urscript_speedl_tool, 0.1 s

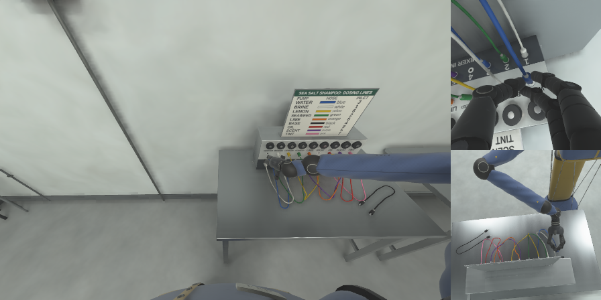R 293 698 647, 0 62 79, -95 -25 20, 0, tips 0 -12 176, 15 18 179, -15 -2 173. Base. Camera 1745, 0 68 73, 100 1 0

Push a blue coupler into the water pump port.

speedl(in_tool([-0.028, 0.001, 0.054, 0.03, -0.01, 0.04]), a=5)
rq_move(255)
set_thumb([0.000, 0.000, 0.000])
set_index([0.000, 0.000, 0.000])
set_middle([0.000, 0.000, 0.000])
set_base([0.000, 0.000, 0.00])
